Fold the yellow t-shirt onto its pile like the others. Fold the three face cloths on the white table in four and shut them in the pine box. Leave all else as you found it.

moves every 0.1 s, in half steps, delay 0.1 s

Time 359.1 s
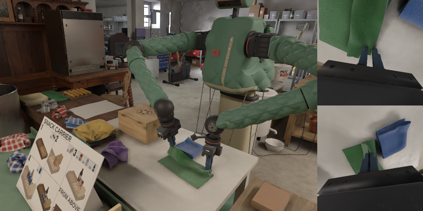C520 R521636477523595519573470561003e467532575 L561654454495600492554509584007e664532421

hold
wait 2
L508502512
L512500520
L514500524
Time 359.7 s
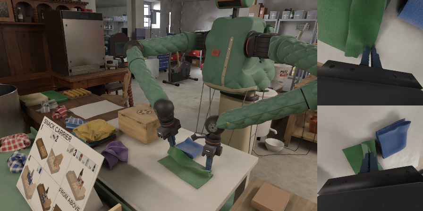C520 R521636477523595519573470561003e467532575 L561654455495600492553509584007e665532421

L514498524
L512492518
L508486514
L504488508
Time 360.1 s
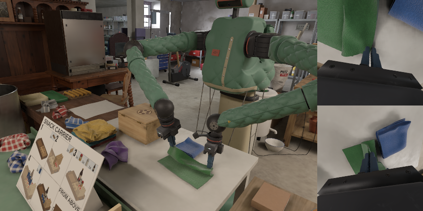C520 R521636477523595519573470561003e466532575 L564654458495600493553509584006e666533421

L502494504500500498495
hold
hold
hold
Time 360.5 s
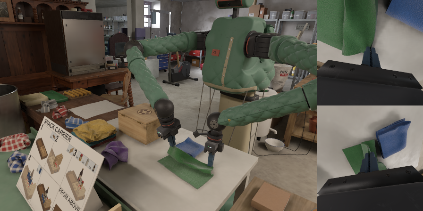C520 R521636477523595519573470561003e466532575 L564652459496600493554509584003e666532421

hold
hold
hold
hold
L500500502
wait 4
L494492490500500500540
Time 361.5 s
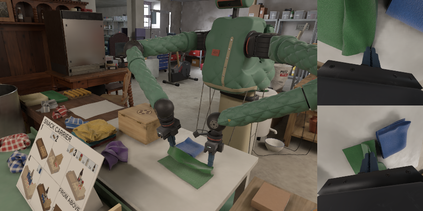C520 R521636477523595519573470561003e467532575 L564653459496600493554508584003e666532421

L486486480502500498540e480492498
L488488484502500498540e478492498
L494492496500500500525
hold
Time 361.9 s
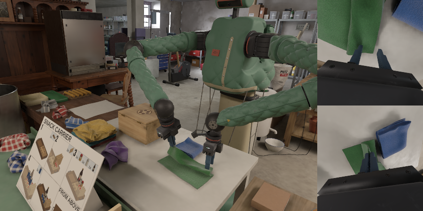C520 R521637477523595519573470561003e467532575 L562651456496600494554507584043e665531421

hold
hold
L502498502
hold
hold
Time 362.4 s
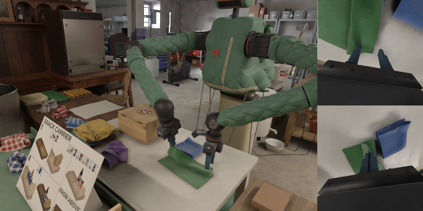C520 R521636477523595519573470561003e466532576 L562651456496600494554507584048e665531421

hold
L498504502500500500493
L498512502
L498514502
L498512502
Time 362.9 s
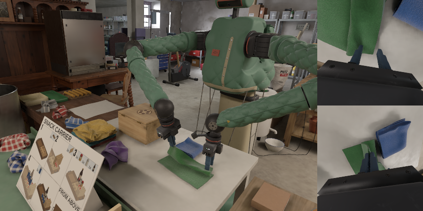C520 R521636477523595519573470561003e466532576 L562653456496600494554507584041e665531421

L498508504
hold
hold
hold
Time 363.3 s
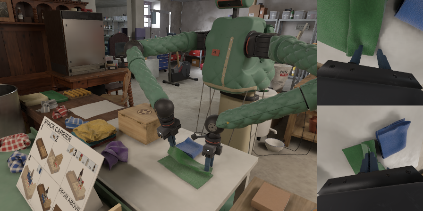C520 R521636477523595519573470561003e467532575 L561654455496600493553508584041e664532421

L500504504502502498497
hold
hold
L502504504500500498497
hold
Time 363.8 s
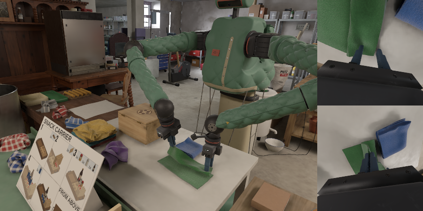C520 R521636477523595519573470561003e467532575 L561654455496600493554508584038e664532421

L502506506502500500497
hold
L504504506502500498497
hold
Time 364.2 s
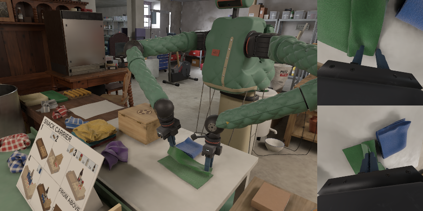C520 R521636477523595519573470561003e467532575 L561654455495600492554509584035e664532421

L504506506502500498497
hold
L504504508502500498497
hold
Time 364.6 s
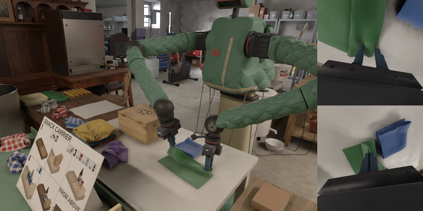C520 R521636477523595519573470561003e467532575 L561654455496600492554509584030e664532421

L504506506504500498497
hold
L504506506502500498497
hold
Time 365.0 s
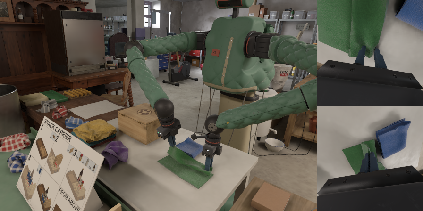C520 R521636477523595519573470561003e467532575 L561654455495600493554508584026e664532421

L504506506502500498497
hold
L504506506502500498497
hold
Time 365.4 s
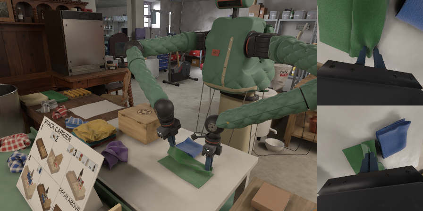C520 R521636477523595519573470561003e467532575 L561654455495600493554509584021e664532421

L504506508502500498497
hold
L504506506502500498497
hold
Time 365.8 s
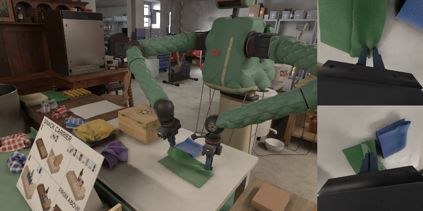C520 R521636477523595519573470561003e467532575 L561654455495600493554509584017e664532421

L504506506502500498497
hold
L504506506502500498497
hold
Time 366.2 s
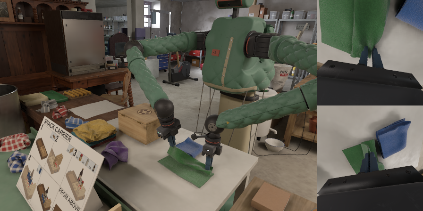C520 R521636477523595519573470561003e467532575 L561654455495600493554509584013e664532421

L504506508502500498497
hold
L504506506502500498497
hold
